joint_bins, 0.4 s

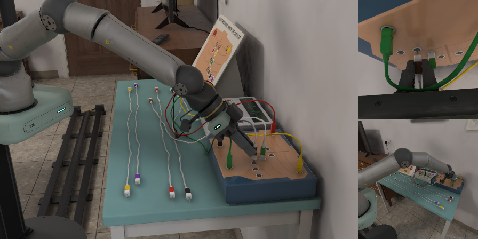R joints 16 59 22 64 -8 18 -19, 854 -17 87, 66 16 -73, -24 97 0, 11. Torso joints 443. Base. Camera 1130 -918 567, -42 82 -39, 89 45 -3

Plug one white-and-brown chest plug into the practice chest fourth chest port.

128 132 128 127 128 125 127 0 128 128 128 128
